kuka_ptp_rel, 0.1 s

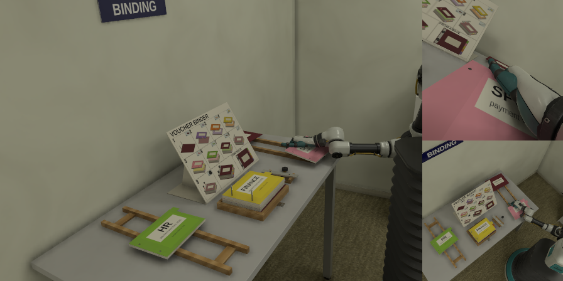R joints 0 21 97 -13 -26 49, 539 -373 -4, 57 1 -82, 77 -35 53, 0, tips 63 97 79, 22 47 66, 5 49 63, -12 46 58, -29 47 60. Torso joints 282. Base. Camera 518 1193 696, 22 -91 -36, -97 -20 -9

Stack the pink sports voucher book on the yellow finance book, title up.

PTP_REL {A1 0.16, A2 0.53, A3 1.08, A4 2.20, A5 -1.57, A6 -1.87}
